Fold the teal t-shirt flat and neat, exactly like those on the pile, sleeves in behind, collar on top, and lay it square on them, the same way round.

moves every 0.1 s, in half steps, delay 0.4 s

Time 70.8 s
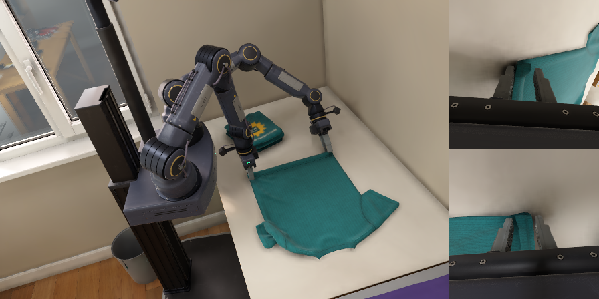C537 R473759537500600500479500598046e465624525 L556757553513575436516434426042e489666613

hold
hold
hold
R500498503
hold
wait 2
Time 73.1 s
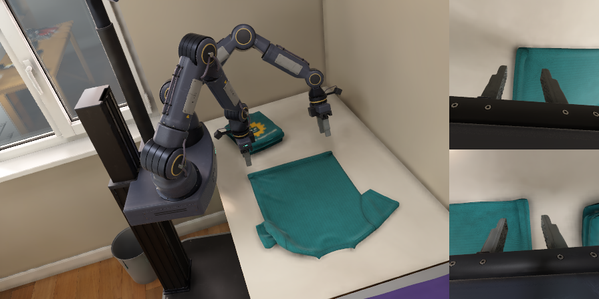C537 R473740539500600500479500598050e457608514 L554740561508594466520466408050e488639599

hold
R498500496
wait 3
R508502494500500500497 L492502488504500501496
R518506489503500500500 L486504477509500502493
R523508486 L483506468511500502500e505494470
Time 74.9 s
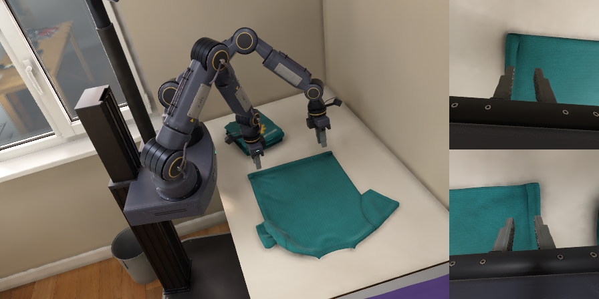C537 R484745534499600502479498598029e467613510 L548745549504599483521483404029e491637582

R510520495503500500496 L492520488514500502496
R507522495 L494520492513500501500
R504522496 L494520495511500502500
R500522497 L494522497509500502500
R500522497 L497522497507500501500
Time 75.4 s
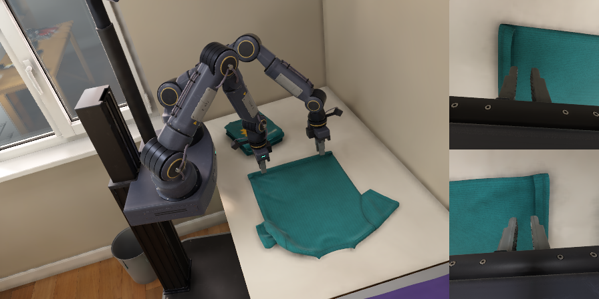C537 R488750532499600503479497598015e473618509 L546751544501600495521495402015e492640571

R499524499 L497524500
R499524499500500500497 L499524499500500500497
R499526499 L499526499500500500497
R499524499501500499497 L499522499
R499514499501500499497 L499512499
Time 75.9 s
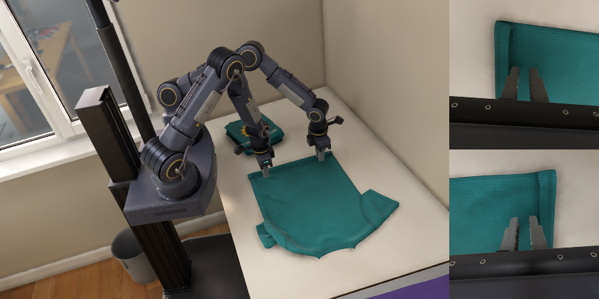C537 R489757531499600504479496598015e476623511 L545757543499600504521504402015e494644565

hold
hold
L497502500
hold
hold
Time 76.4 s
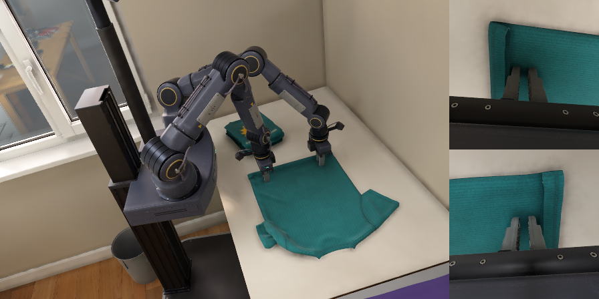C537 R489762531500600504479496598012e478627513 L545762543499600504521504402012e495648564

R497502500501500501510 L497502500500500500510
hold
R499502499500500500500
hold
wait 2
R497502500500500500510 L497502500500500500510
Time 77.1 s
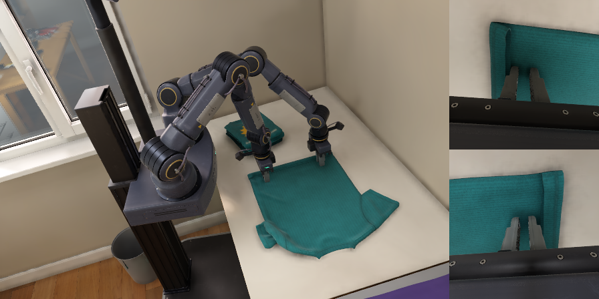C537 R489762531499600504479496598022e478627513 L545762543499600504521504402022e495648565

R496502504 L496502504
R496502507500500500509 L495502509500500500510
R495502512 L495502512
R495502512501500501510 L495502512501500501509
R495502512 L494502513
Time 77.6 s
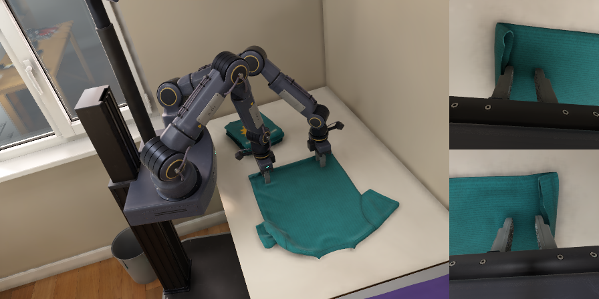C537 R489762532499600504479496598032e477627513 L545762544499600504521504402032e495648565

R496502510500500500509 L495502512501500501509
R495502512 L494502513
R495502512501500501510 L495502512500500500510
R495502512 L494502513
R495502509501500501508 L493502510501500499509
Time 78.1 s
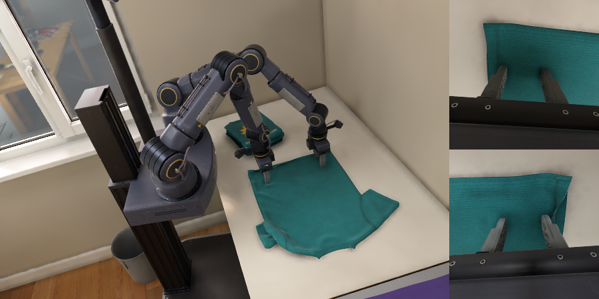C537 R488761535499600504479496598060e476627515 L544761547499600504521504402060e494647567

R495502512 L494502513503500500500
R495502512501500499510 L495502512501500501509
R494502513 L494502513
R495502512 L495502512
R495502512 L494502513
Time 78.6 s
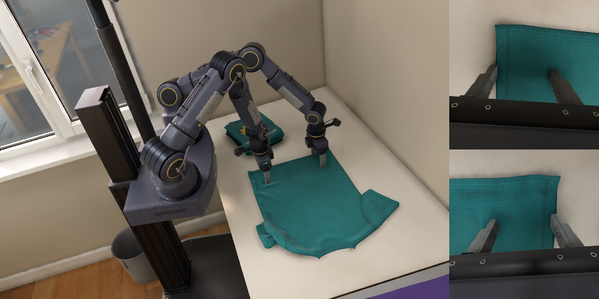C537 R488761537499600503479496598078e475628517 L544761549500600503521503402079e494645568

R496502510 L495502512
hold
hold
hold
R496480502 L496480502
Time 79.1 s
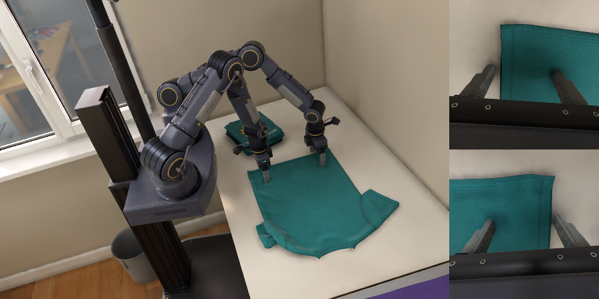C537 R487761540500600503479497598088e474628519 L543761552499600503521503402088e494645570

R496460502501502501494 L495460503503500500494
R496448499501506501500 L496446502501496499500
R497448495500512500486 L492446503500488500486
R498446487497516500500 L485446508497482500500
R497448479497520500488 L475448513497482500493
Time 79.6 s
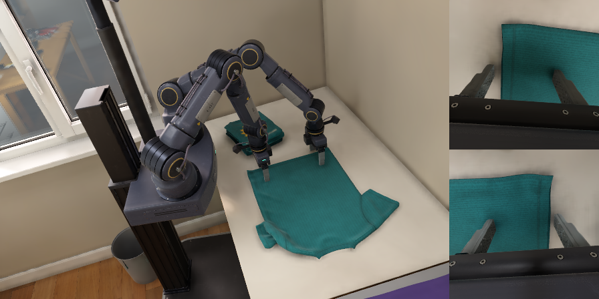C537 R487758541499600503479496598088e472625518 L543758553499600504521504402088e493642571

R498450472497520500500 L467450519497480500500
R497454465497520500493 L462454522497480500493
R498460463497518500500 L459460525497482497500
R498468463497516500500 L460466523499484499500
R497480476497510500500 L474480514
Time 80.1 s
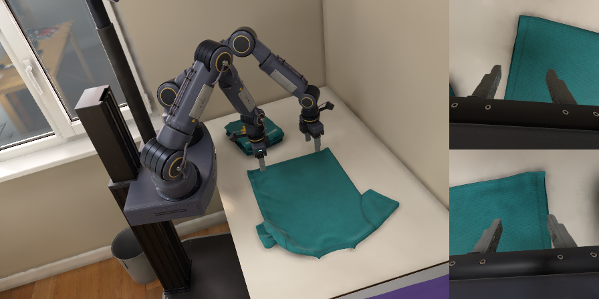C537 R486744536500600502494498600067e466613512 L538744555499600502535502406067e487629574

L489492503499496501500
hold
L499500499500500500500
R499500499
B498492505
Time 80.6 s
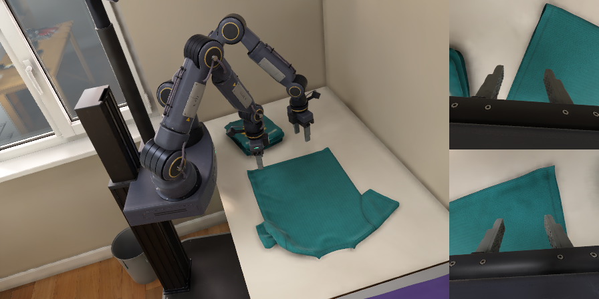C537 R486737530500600500505500600060e462608507 L531737560500600500545500411060e481620578

B495479513
B491464522
R497498492501500499500 B489453528
B487445533
B487442535
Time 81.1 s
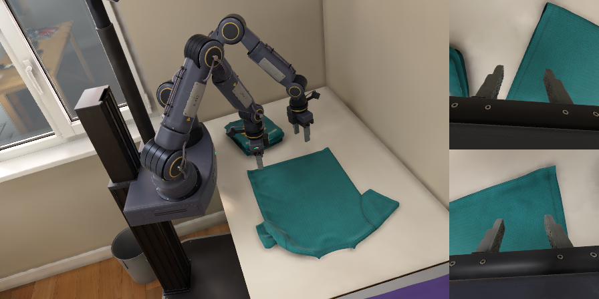C537 R486738528499600500503501600060e462608504 L530738559500600500547500412060e480620575

B487443535
B489451530
B491462524
R499500504 B493474516
B497488507
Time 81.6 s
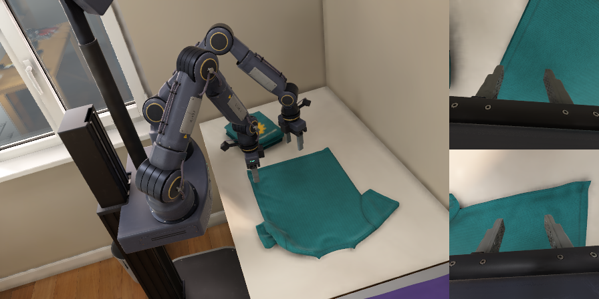C537 R479737509500600500492500600060e458608483 L520737545500600500557500418060e468620556

L497498503
hold
hold
hold
hold
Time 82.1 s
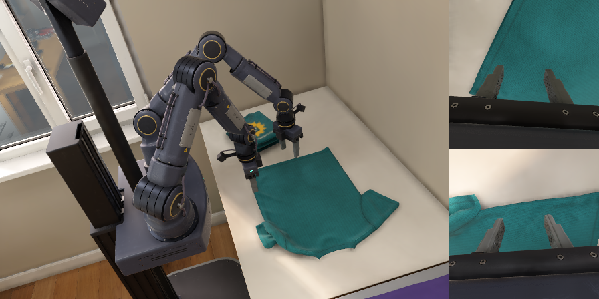C537 R478737501500600500487500599060e458608474 L516737539500600500561500421060e464620547

hold
hold
R502498483500508500500 L486498501500494500500
R504500469500518500497 L473498503500488500497
R506500460500524500500 L466498505500484500500
R506498460500524500500 L466500507500484500500
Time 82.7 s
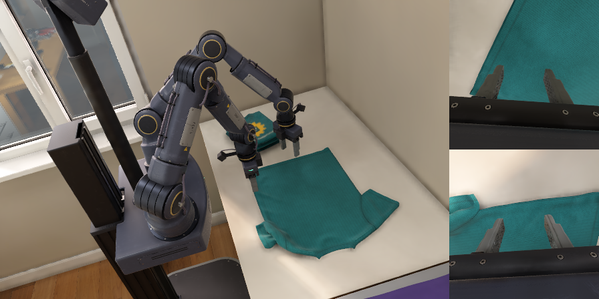C537 R478737501500600500487500599060e458608474 L516737539500600500561500421060e464620547

R506498460500524500500 L466500507500484500500
R505500459500526500494 L465500506500482500496
R506502457500526500500 L463500505500482500500
R506502457500526500500 L465502503500482500500
R506500457500528500500 L466502505500482500500
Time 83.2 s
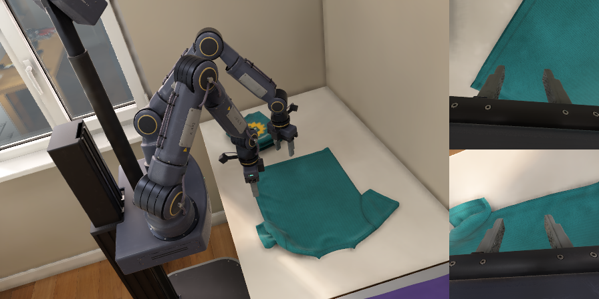C537 R479737493500600500504500600057e459606470 L509737540500600500570500428057e461616547

R506500457499530499496 L465500506501480501496
R505502459499530499500 L465502506500480500500
R504502460500528500500 L466504505500480500500
R504502460500528500500 L466504505500480500500
R504502460500530500496 L468502503500480500496
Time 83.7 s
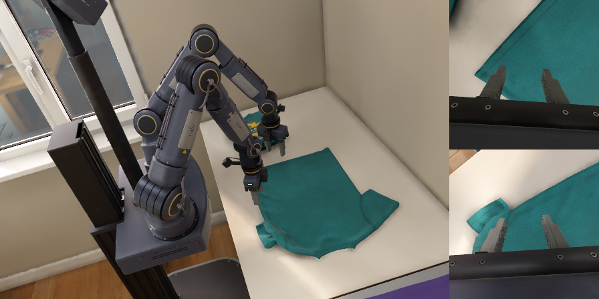C537 R481738482500600500528500596049e461605466 L501738542500600500581500441049e458613546

R502504462500530500500 L468504503500480500500
R501504463500530500500 L469504502500480500500
R501504463500530500500 L470506503500480500500
R501504466500530500496 L470506503500480500496
R501504466499530499500 L472506502503480500500
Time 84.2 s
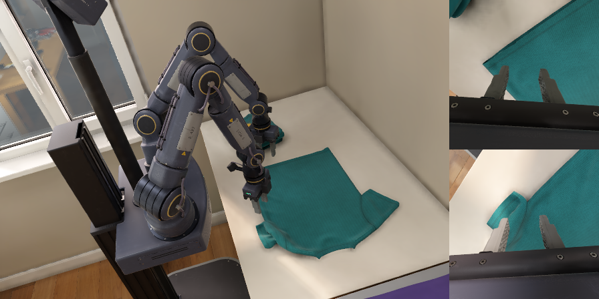C537 R483739472500600500553500585045e464605462 L492739543500600500590500457045e456611545

R500504467499530499500 L473504500501480501500
R500504470500528500500 L473506500500480500500
R501506472500528500496 L475506501500480500496
R500508473500528500500 L477508498500478500500
R499510475500528500500 L479510500500476500500
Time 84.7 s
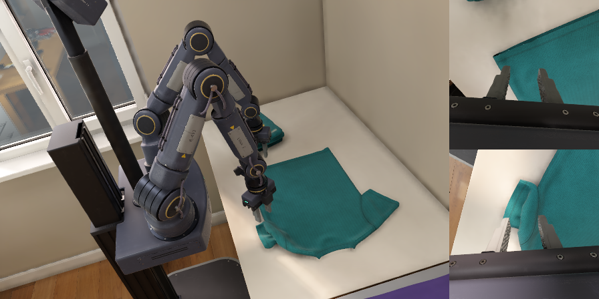C537 R484740463500600500575500567041e466605458 L485741544500600500597500475041e455610543

R497512476500526500500 L480514501500474500500
R496516478500526500496 L480518501500474500497
R495520479500524500500 L482520500500474500500
R495520482500524500500 L484518499500476500500
R495520485500522497500 L484518499500478500500
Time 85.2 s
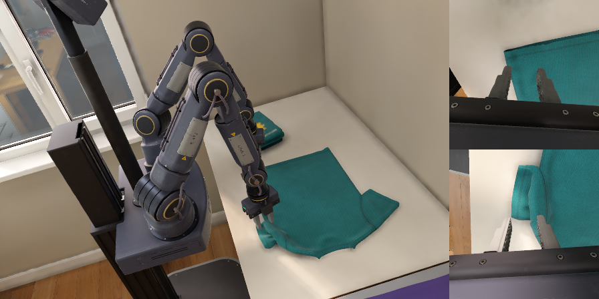C537 R484742456500600500589500545037e470607454 L479743544500600500600500495037e456610542

R495518485500520497500 L487518499501480499500
R495510490500512500500 L490510499500488500500
L496502499500496500497
L499498499500500500497
L499498499500500500497
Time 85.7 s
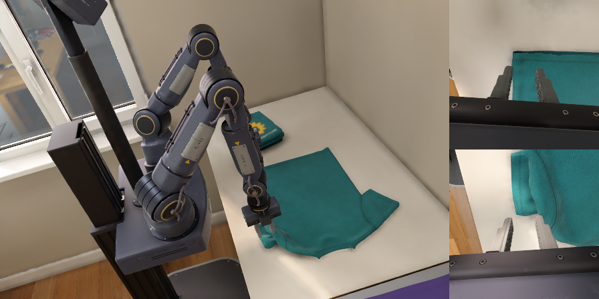C537 R483748451500600500597500525033e477611451 L475749544500600500598500517034e460614541

R500498500 L500500500500500500497
L499500501
hold
hold
L499498499
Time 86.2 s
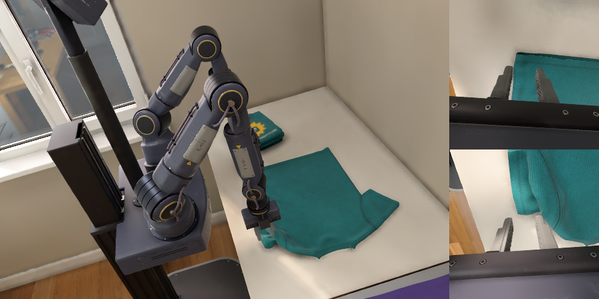C537 R483749450500600500598500521033e477612451 L474750544500600500598500521031e460614540

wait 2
R497508500500500500497 L499504499
R497514503 L499512499
R497518503 L499516501
R497520503 L499518501500500500497
R499522501 L499518499499500499497
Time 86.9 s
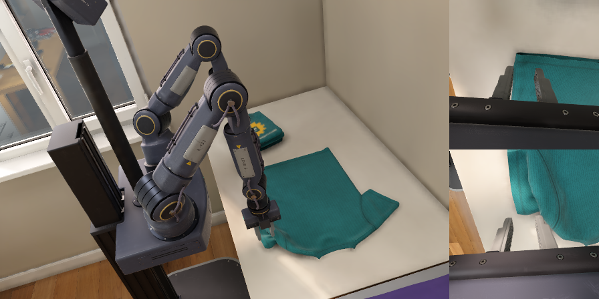C537 R483749450500600500598500521033e478612451 L474750544500600500598500521031e461614540

R499522501 L497520497
R497522500 L497520500
R497524500 L497520500
R499522501500500500497 L499520499
R499520501 L500520500
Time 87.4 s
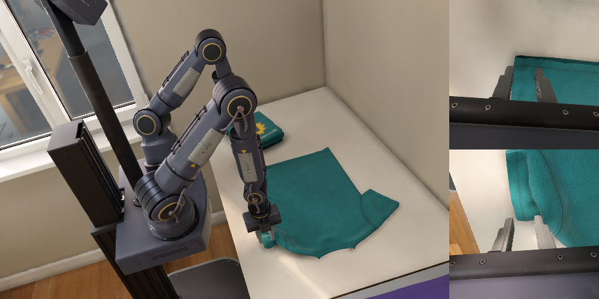C537 R483755451500600500598500521030e483618451 L474755544500600500598500521031e464619542

R497520500 L499518501
R499518499 L497516500
R499510499 L499510499
hold
hold
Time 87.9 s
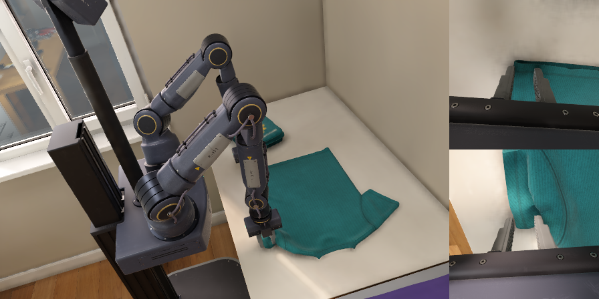C537 R483761451500600500598500521030e487624451 L474761544500600500598500521028e468624543

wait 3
R499502499500500500496 L499502499501500501495
hold
R499502499500500500496 L499502499500500500500
hold
R497502500499500501497 L496502499499500501497
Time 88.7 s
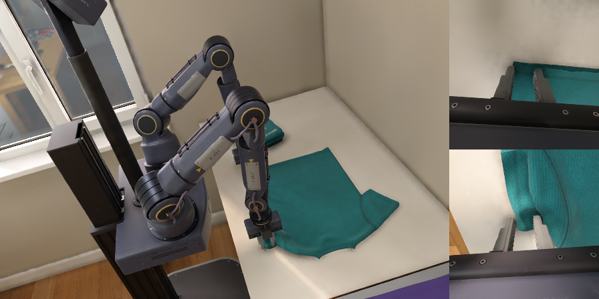C537 R483762451500600500598500521027e488625450 L474762544500600500598500521028e469625542

hold
hold
R497502500500500500496 L496502499500500500500
hold
R496502499501500501503
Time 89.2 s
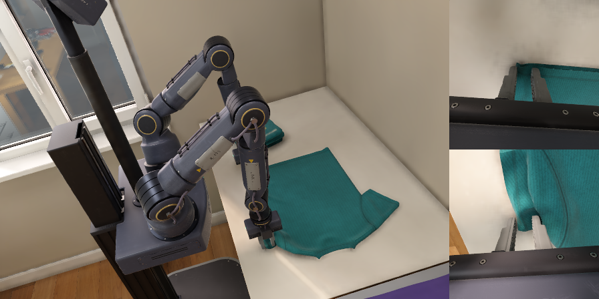C537 R483762451500600500598500521023e488625450 L475762544500600500598500521020e468625542

L497502500499500501503
R496502499499500501497 L496502499499500501497
R497502500499500501500
hold
hold
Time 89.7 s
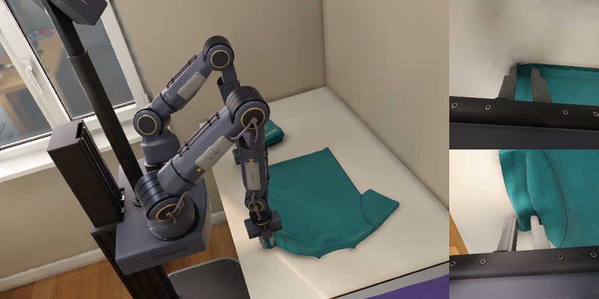C537 R483762451501600500598499521020e488625449 L475762544501600500598499521020e468625543

hold
hold
R496502499500500500497 L497502500501500501496
hold
R497502497500500500497 L496502499500500500497
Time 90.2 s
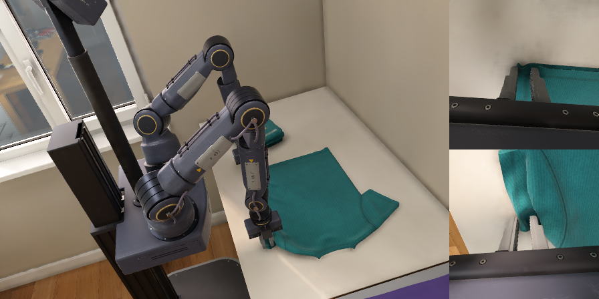C537 R483762451500600500598500521017e488625450 L475762544500600500598500521018e468625543

hold
R497502500499500501497 L494502500499500501497
hold
L497502500
hold
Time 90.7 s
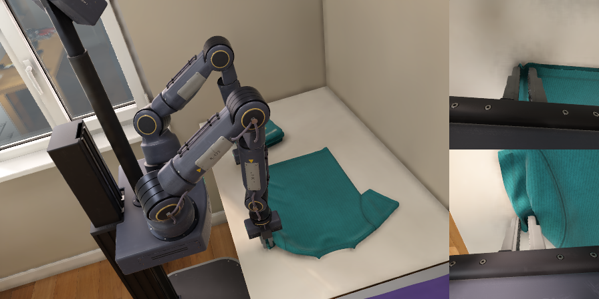C537 R483762451501600500598499521012e488625450 L475762544501600500598499521011e468625542

R497502500501500501497 L497502500500500500497
hold
R499502499500500500504 L496502499501500501503
hold
R496502499499500501495 L497502500500500500495
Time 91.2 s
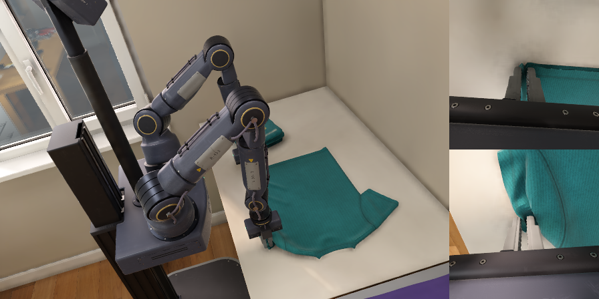C537 R483762451501600500598499521003e488625450 L475762544500600500598500521004e468625543

hold
R499502499500500500500
hold
hold
hold
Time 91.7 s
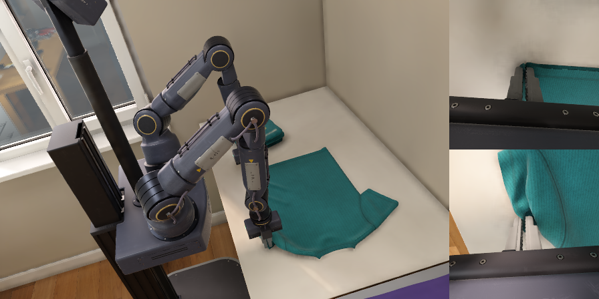C537 R483762451500600500598500521005e488625450 L475762544501600500598499521004e468625542

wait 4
R489498498
R479494497 L494500500
R473490497 L494498500
R471488496 L497498500
R474486496 L497496500
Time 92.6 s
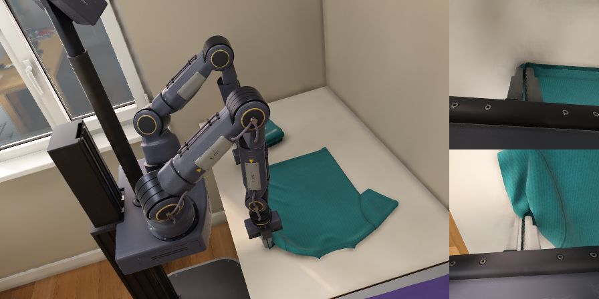C537 R483762451500600500598500521003e488625450 L475762544501600500598499521003e468625542

R476486497 L497494500
R477484498 L499494499
R480482498 L500494500
R483480498 L500492500
R487480499 L500492500
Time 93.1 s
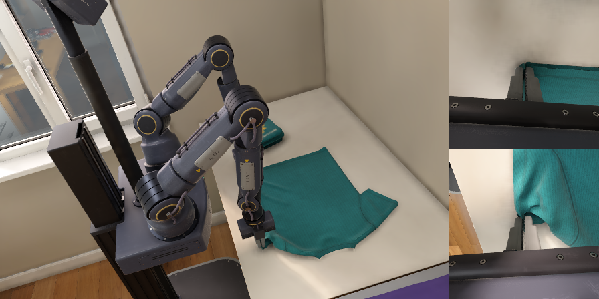C537 R476759450500600500598500521003e487623448 L474761544500600500598500521003e468624542

R493480499 L500492500
R496480499 L500492500
R497478500 L500490500
R499478501 L499490499
R500476503 L500490500
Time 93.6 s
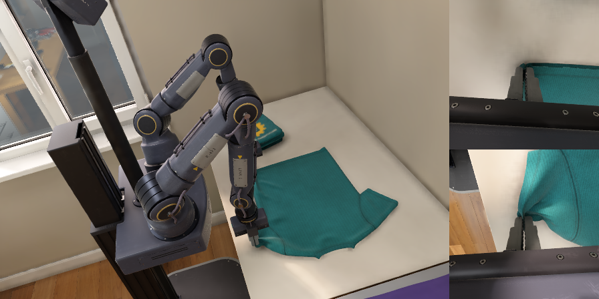C537 R472754450500600500598500521003e483618448 L475760544500600500598500521003e467623542

R500476503 L501490501
R501474501 L501488501
R503476503 L503488500
R504476504 L503490500
R506476503 L501490501
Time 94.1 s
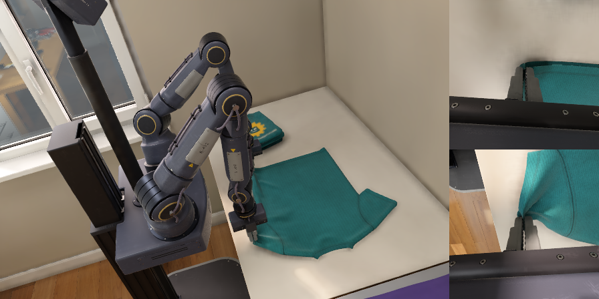C537 R473748450500600500598500521003e477611449 L475757544500600500598500521003e465620542

R507476504 L501488501
R506478503 L501490501
R504486501 L500494500
hold
hold
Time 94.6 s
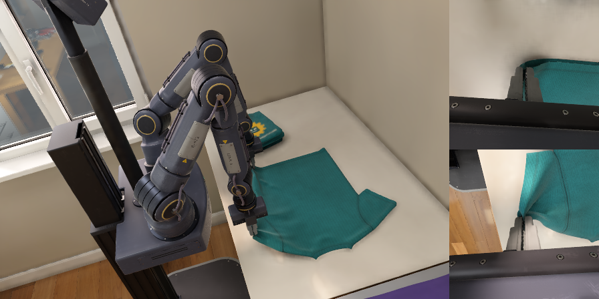C537 R474742451500600500598500521003e469605451 L476754544500600500598500521003e464618541

hold
hold
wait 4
R509490502 L501496501
R520480507 L504490501
R526476510 L506488503
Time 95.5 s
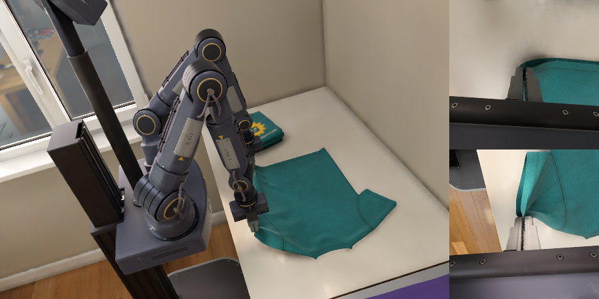C537 R475740451500600500598500521003e466603452 L476754544500600500598500521003e463618541

R526476510 L507488501
R529476510 L507488501
R530478508 L509488502
R532482507e493496502 L509490502
R536482508 L511492502
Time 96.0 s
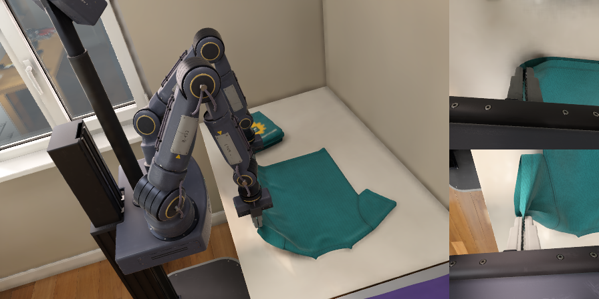C537 R480736453500600500598500521003e461601455 L478752545500600500598500521003e462616541

R539482508 L511492502
R540482509 L513492504
R540484509 L513494504
R543486509 L516494503
R544488508 L514496502e502502507
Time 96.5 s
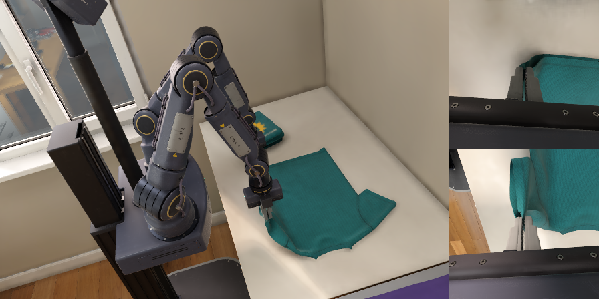C537 R490730456500600500598500521003e459600456 L481749546500600500598500521003e461615541

R544492508 L514496502
R544498510 L516498503
R544502510 L516500503
R546502509 L516500503
R546504509 L514500502
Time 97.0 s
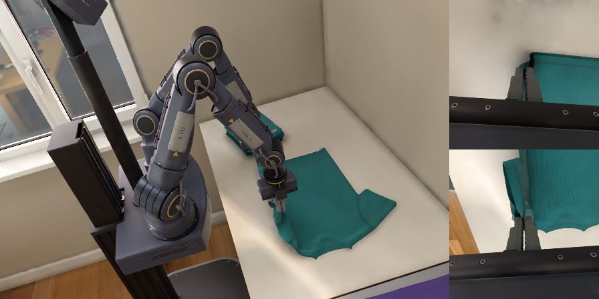C537 R501727458500600500598500521003e461601458 L485748546500600500598500521003e461615541

R544506510 L514502502
R546508509 L516502503
R543510509 L516504503
R541512508 L514504502
R540516509 L511506502
